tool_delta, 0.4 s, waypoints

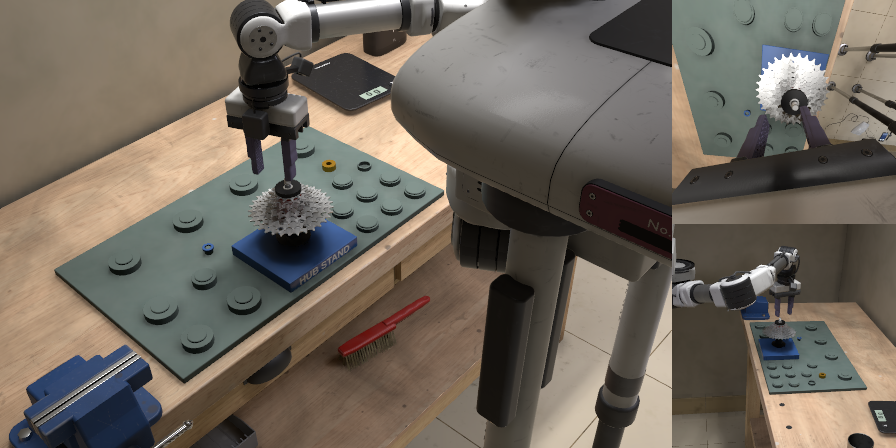R -131 664 990, -1 100 -1, 91 0 -40, 44. Base. Camera 840, -3 62 79, 100 6 0

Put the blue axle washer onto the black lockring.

R482453524500500447487 B500500500
